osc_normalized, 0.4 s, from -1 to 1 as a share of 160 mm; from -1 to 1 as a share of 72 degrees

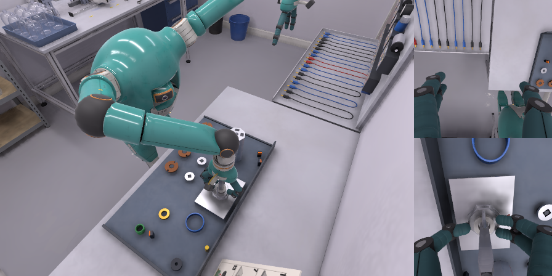R 569 -238 44, -1 -1 -100, -100 -1 1, 39, tips 0 -28 129, 12 28 131, -12 27 131. L 484 349 301, 0 0 -100, 0 -100 0, 126, tips 0 75 145, 12 -74 147, -12 -74 147. Base. Camera 748 -564 728, -38 54 -76, 83 55 -2

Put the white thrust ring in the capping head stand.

[-0.001, 0.000, 0.067, 0.000, 0.000, 0.000, 0.37, 0.000, 0.000, 0.000, 0.000, 0.000, 0.000, 0.000, 0.000, 0.000, 0.000, 0.000, 0.000, 0.000, 0.000, 0.000, -1.00, 0.000, 0.000, 0.000, 0.000, 0.000, 0.000, 0.000, 0.000, 0.000, 0.000, 0.000, 0.000]
